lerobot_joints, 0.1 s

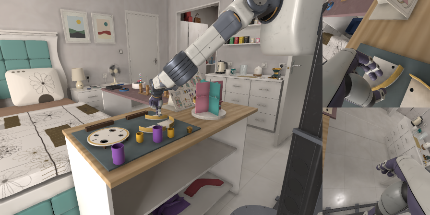R joints 108 96 -68 129 -86 92 -146, 370 -390 542, 0 0 -100, 100 0 0, 96, tips 15 -12 123, 21 106 124, 4 106 125, -13 107 122, -28 104 102. L joints -12 51 -1 85 59 -37 -12, 450 499 50, 0 0 -100, -100 7 0, 23, tips 15 -28 124, 24 -66 126, 7 -65 125, -10 -40 66, -21 -39 60. Torso joints 860. Base. Camera -580 678 403, 94 -18 -29, -19 -98 -3
{"right_j1.pos": 108.2, "right_j2.pos": 96.2, "right_j3.pos": -67.6, "right_j4.pos": 129.3, "right_j5.pos": -86.1, "right_j6.pos": 91.6, "right_j7.pos": -146.5, "right_grip.pos": 100, "right_thumb_x.pos": 14.9, "right_thumb_y.pos": -12.0, "right_thumb_z.pos": 123.1, "right_index_x.pos": 21.1, "right_index_y.pos": 105.6, "right_index_z.pos": 124.2, "right_middle_x.pos": 3.9, "right_middle_y.pos": 106.3, "right_middle_z.pos": 125.3, "right_ring_x.pos": -12.5, "right_ring_y.pos": 106.7, "right_ring_z.pos": 121.6, "right_little_x.pos": -28.1, "right_little_y.pos": 104.4, "right_little_z.pos": 102.2, "left_j1.pos": -12.2, "left_j2.pos": 50.9, "left_j3.pos": -1.1, "left_j4.pos": 85.0, "left_j5.pos": 58.9, "left_j6.pos": -37.3, "left_j7.pos": -11.6, "left_grip.pos": 24, "left_thumb_x.pos": 15.4, "left_thumb_y.pos": -28.0, "left_thumb_z.pos": 124.1, "left_index_x.pos": 23.7, "left_index_y.pos": -66.0, "left_index_z.pos": 125.8, "left_middle_x.pos": 6.7, "left_middle_y.pos": -65.5, "left_middle_z.pos": 125.2, "left_ring_x.pos": -9.8, "left_ring_y.pos": -40.3, "left_ring_z.pos": 66.3, "left_little_x.pos": -21.0, "left_little_y.pos": -39.0, "left_little_z.pos": 59.5, "t1.pos": 860.2, "forward.pos": 0.0, "left.pos": 0.0, "turn_left.pos": 0.0}

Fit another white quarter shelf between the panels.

{"right_j1.pos": 108.2, "right_j2.pos": 96.3, "right_j3.pos": -67.6, "right_j4.pos": 129.3, "right_j5.pos": -86.1, "right_j6.pos": 91.6, "right_j7.pos": -146.5, "right_grip.pos": 100, "right_thumb_x.pos": 14.9, "right_thumb_y.pos": -12.0, "right_thumb_z.pos": 123.1, "right_index_x.pos": 21.1, "right_index_y.pos": 105.6, "right_index_z.pos": 124.2, "right_middle_x.pos": 3.9, "right_middle_y.pos": 106.3, "right_middle_z.pos": 125.3, "right_ring_x.pos": -12.6, "right_ring_y.pos": 106.7, "right_ring_z.pos": 121.6, "right_little_x.pos": -28.1, "right_little_y.pos": 104.4, "right_little_z.pos": 102.2, "left_j1.pos": -10.9, "left_j2.pos": 49.5, "left_j3.pos": -2.6, "left_j4.pos": 82.3, "left_j5.pos": 59.3, "left_j6.pos": -35.7, "left_j7.pos": -13.7, "left_grip.pos": 24, "left_thumb_x.pos": 15.4, "left_thumb_y.pos": -28.1, "left_thumb_z.pos": 124.1, "left_index_x.pos": 23.7, "left_index_y.pos": -65.9, "left_index_z.pos": 125.8, "left_middle_x.pos": 6.7, "left_middle_y.pos": -65.5, "left_middle_z.pos": 125.3, "left_ring_x.pos": -9.8, "left_ring_y.pos": -40.3, "left_ring_z.pos": 65.4, "left_little_x.pos": -20.8, "left_little_y.pos": -38.9, "left_little_z.pos": 59.6, "t1.pos": 860.2, "forward.pos": 0.0, "left.pos": 0.0, "turn_left.pos": 0.0}
